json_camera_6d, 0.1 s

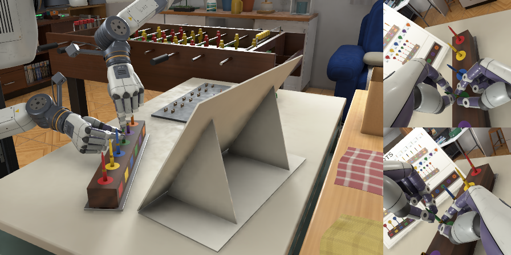R -178 19 905, 95 18 27, 18 39 -90, 0, tips 15 37 124, 16 54 126, 6 45 65, -10 42 57, -22 41 52. L -169 -14 894, 3 91 40, -35 -37 86, 0, tips 15 -40 124, 17 -56 125, 6 -44 66, -10 -41 58, -21 -40 53. Base. Camera 448, 0 -92 -40
{"right": {"position": [-0.178, 0.019, 0.905], "rotation": [0.268, -0.904, -0.332, 0.184, 0.387, -0.904], "gripper": 0.000, "thumb": [0.015, 0.037, 0.124], "index": [0.016, 0.054, 0.126], "middle": [0.006, 0.045, 0.065], "ring": [-0.010, 0.042, 0.057], "little": [-0.022, 0.041, 0.052]}, "left": {"position": [-0.169, -0.014, 0.894], "rotation": [-0.935, 0.170, -0.311, -0.353, -0.366, 0.861], "gripper": 0.000, "thumb": [0.015, -0.040, 0.124], "index": [0.017, -0.056, 0.125], "middle": [0.006, -0.044, 0.066], "ring": [-0.010, -0.041, 0.058], "little": [-0.021, -0.040, 0.053]}, "base": [0.000, 0.000, 0.000]}

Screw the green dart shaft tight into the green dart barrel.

{"right": {"position": [-0.177, 0.019, 0.905], "rotation": [0.268, -0.904, -0.333, 0.184, 0.387, -0.904], "gripper": 0.000, "thumb": [0.016, 0.043, 0.122], "index": [0.017, 0.049, 0.123], "middle": [0.006, 0.044, 0.065], "ring": [-0.010, 0.042, 0.058], "little": [-0.021, 0.040, 0.053]}, "left": {"position": [-0.169, -0.014, 0.894], "rotation": [-0.999, 0.034, -0.019, -0.031, -0.397, 0.917], "gripper": 0.000, "thumb": [0.016, -0.050, 0.121], "index": [0.018, -0.046, 0.122], "middle": [0.006, -0.044, 0.064], "ring": [-0.010, -0.041, 0.057], "little": [-0.021, -0.041, 0.052]}, "base": [0.000, 0.000, 0.000]}
